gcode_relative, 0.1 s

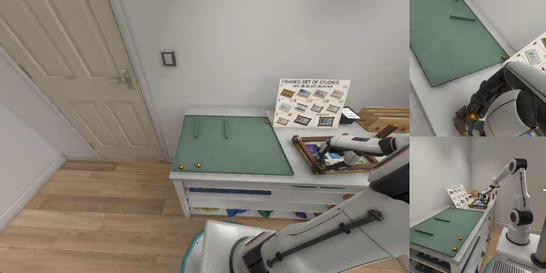R 446 -326 81, -2 0 -100, 81 59 -1, 11, tips 22 48 177, 34 79 178, 9 82 178, -14 61 79, -31 60 72. Base. Camera 21 167 609, 70 10 -71, 15 -99 0

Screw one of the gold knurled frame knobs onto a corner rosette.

G91 G1 X2.3 Y-0.3 Z0.2 A0.0 B0.0 C0.0 S0.4
